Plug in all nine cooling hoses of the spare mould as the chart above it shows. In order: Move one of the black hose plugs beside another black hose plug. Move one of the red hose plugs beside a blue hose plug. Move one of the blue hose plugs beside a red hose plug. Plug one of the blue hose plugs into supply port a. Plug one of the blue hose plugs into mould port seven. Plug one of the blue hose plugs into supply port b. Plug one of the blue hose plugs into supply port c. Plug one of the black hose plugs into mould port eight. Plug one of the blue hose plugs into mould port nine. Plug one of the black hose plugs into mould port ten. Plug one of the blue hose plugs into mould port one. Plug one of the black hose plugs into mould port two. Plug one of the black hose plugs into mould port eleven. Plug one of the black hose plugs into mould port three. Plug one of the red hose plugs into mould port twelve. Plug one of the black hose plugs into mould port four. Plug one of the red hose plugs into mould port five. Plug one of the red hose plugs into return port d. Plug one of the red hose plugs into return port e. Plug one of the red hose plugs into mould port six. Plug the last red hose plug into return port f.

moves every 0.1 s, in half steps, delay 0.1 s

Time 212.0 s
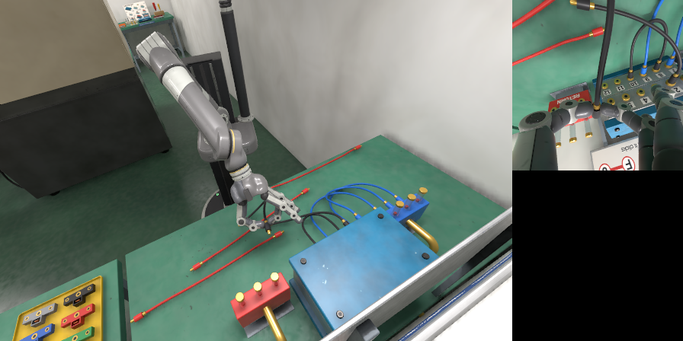C544 R489659353535584459593472522010t500481658i530599675m500514660r470595676e411554453

R582588508509474482500
R572582502508478487500
R560574496507482489500
R542568487504488492500
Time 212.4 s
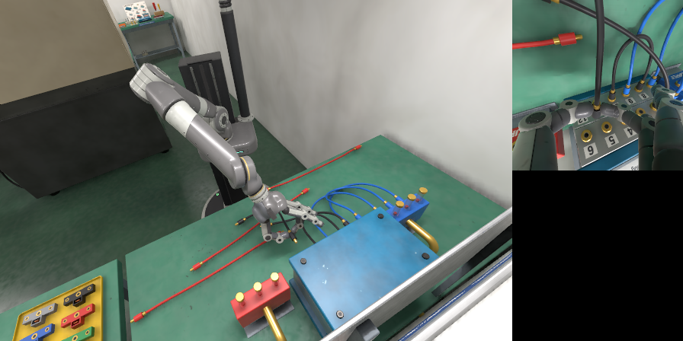C544 R505675354549582471585462536010t500481658i530599675m500514660r470595676e407569431

R527560481503494495500
R517548482
R510532486
R504516492
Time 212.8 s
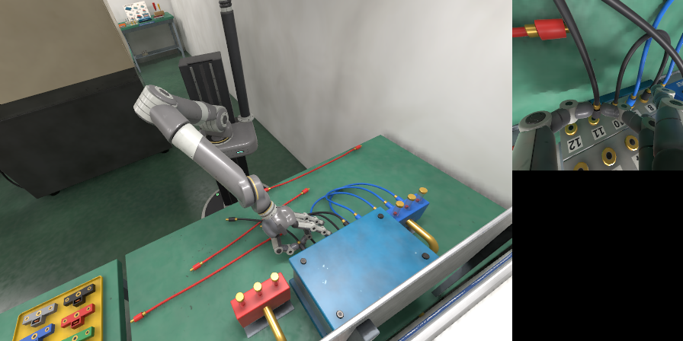C544 R513689350554581476581458540010t500481658i530599675m500514660r470595676e408581419

Rt500517490i500499500m500472481r500499500
Rt500514492i500498501m500477485r500496501
Rt500511495i500496502m500482490r500495502
Rt500509496m500484492r500497501
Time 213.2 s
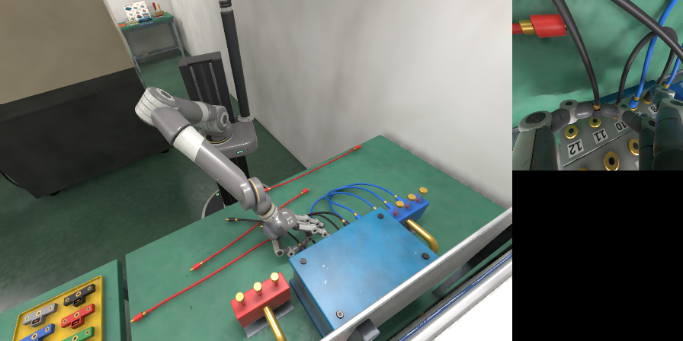C544 R513690350554581476581458540010t500481658i530598675m500514661r470592677e409583418

Ri500499500r500501500
R502500493t500509495
R504498480503498501500r500503499
R507500475505496503500i500499500r500502499
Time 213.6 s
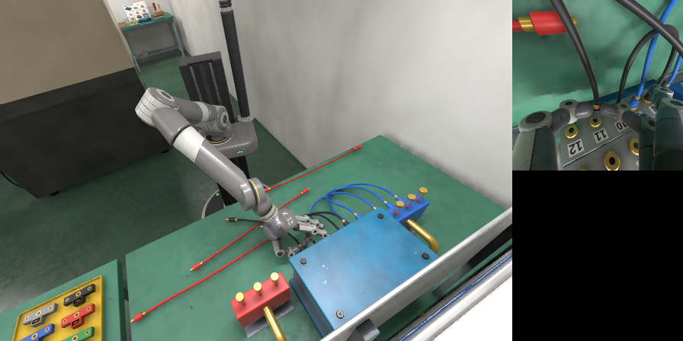C544 R513690349554581476582458540010t500481658i530596676m500514661r470592678e409583418

R507502477503492501500
R507502483500490500500
R504500486500488500500
R501500489500490500500t500511494m500482489
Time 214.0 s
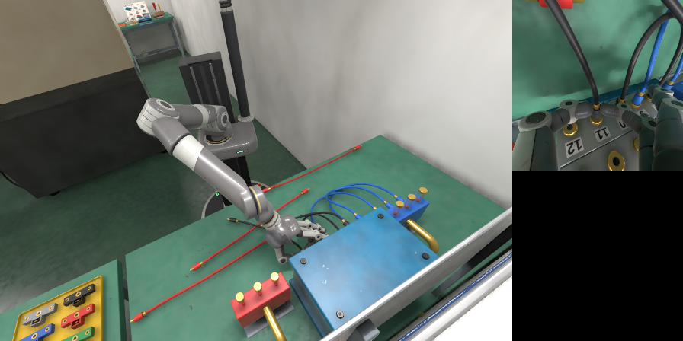C544 R515690344554582481579458544010t500481658i530594676m500514661r470594677e409589413

R502500493t500513493m500479487r500501500
Rt500515492m500476485
Rt500516491m500474483
Rt500518489m500472480
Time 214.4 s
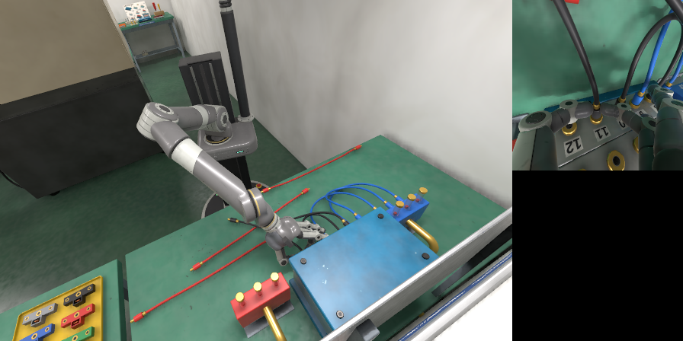C544 R515690343555582483578458547010t500481658i530594676m500514661r470595676e408592412

R503500495500496500500t500519488m500470479
R506500492503492503500t500519489
R509500489505492503500
R514500485
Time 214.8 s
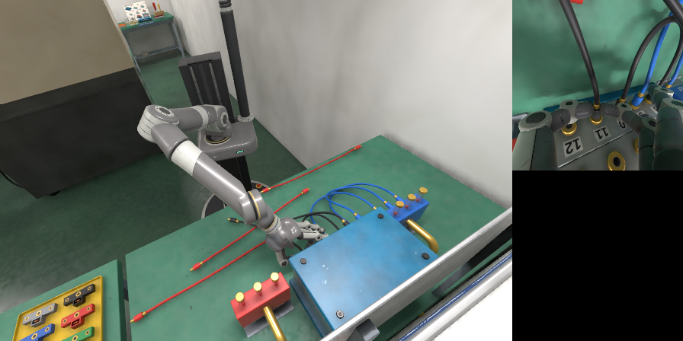C544 R515690343554583487576458549010t500481658i530594676m500514661r470595677e408593411

R515502481500498500500
R516502478
R516500476
hold
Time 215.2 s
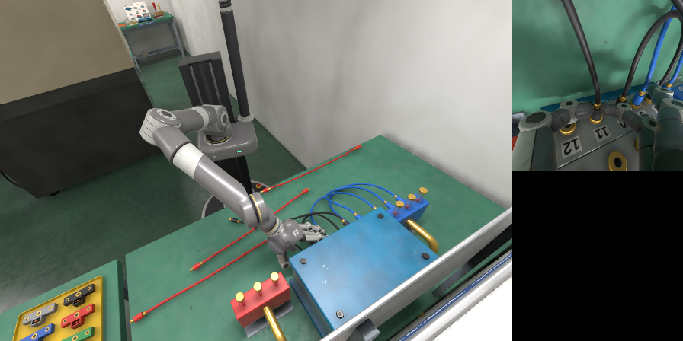C544 R516690342554583488576457549010t500481657i530594676m500514660r470595677e409596409

hold
R511500482
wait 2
R506500492
R500502500t500514492m500476486
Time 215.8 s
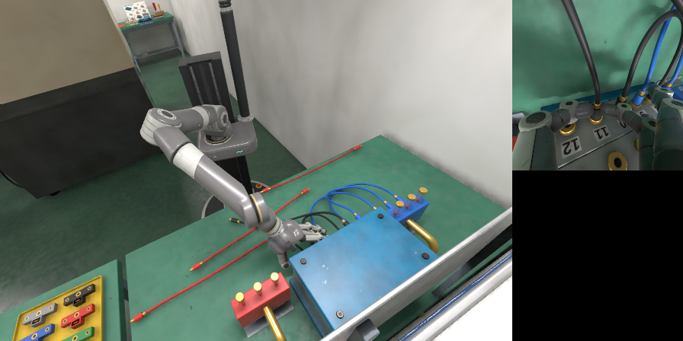C544 R516690342554583488576458549010t500481657i530594676m500514660r470595677e409596409

R500502500t500505497m500491496
Rt500499500m500500501
Rt500498500m500501500
Rt500497500m500502500
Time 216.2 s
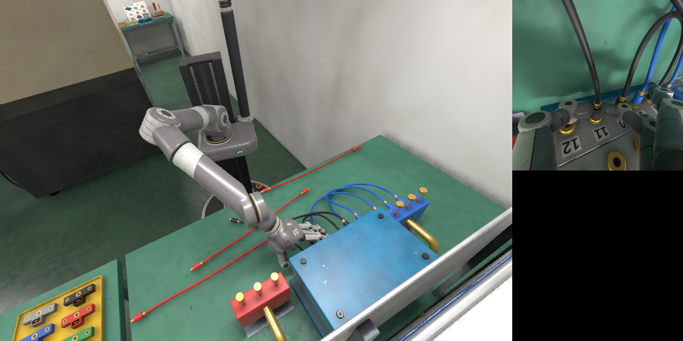C544 R516690342554583488576458550012t500480658i530594676m500516661r470595677e409595410

Rt500496500m500503499
R500502500
Rt500499500
R496496501t500498500i500506497m500505500r500505497
